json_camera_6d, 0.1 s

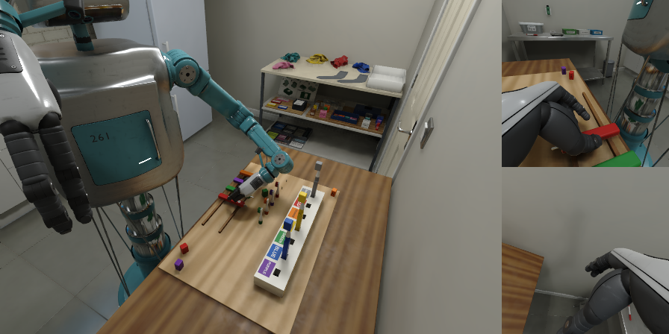R -192 12 268, -3 79 61, 58 51 -64, 96, tips 15 -12 123, 21 106 124, 4 106 125. L -67 102 971, -63 38 68, 46 -53 71, 18, tips 15 -24 125, 15 -70 125, 6 -44 74. Base. Camera 732, 3 -80 -61
{"right": {"position": [-0.192, 0.012, 0.268], "rotation": [0.816, -0.332, 0.473, 0.577, 0.509, -0.639], "gripper": 0.096, "thumb": [0.015, -0.012, 0.123], "index": [0.021, 0.106, 0.124], "middle": [0.004, 0.106, 0.125]}, "left": {"position": [-0.067, 0.102, 0.971], "rotation": [-0.630, -0.760, -0.159, 0.459, -0.530, 0.713], "gripper": 0.018, "thumb": [0.015, -0.024, 0.125], "index": [0.015, -0.070, 0.125], "middle": [0.006, -0.044, 0.074]}, "base": [0.000, 0.000, 0.000]}

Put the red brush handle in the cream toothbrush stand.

{"right": {"position": [-0.192, 0.012, 0.268], "rotation": [0.816, -0.332, 0.473, 0.577, 0.509, -0.639], "gripper": 0.096, "thumb": [0.015, -0.012, 0.123], "index": [0.021, 0.106, 0.124], "middle": [0.004, 0.106, 0.125]}, "left": {"position": [-0.066, 0.103, 0.971], "rotation": [-0.630, -0.760, -0.159, 0.459, -0.530, 0.713], "gripper": 0.018, "thumb": [0.015, -0.024, 0.125], "index": [0.015, -0.069, 0.125], "middle": [0.006, -0.043, 0.073]}, "base": [0.000, 0.000, 0.000]}
